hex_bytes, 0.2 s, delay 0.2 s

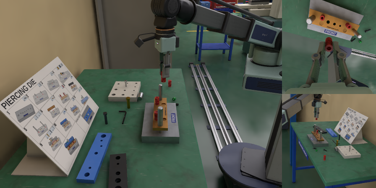R 73 309 756, 0 100 1, -25 -1 97, 17. Base. Camera 556, -2 46 89, 100 4 0

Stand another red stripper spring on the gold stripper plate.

8037F2A518017FF7F6E87800800800
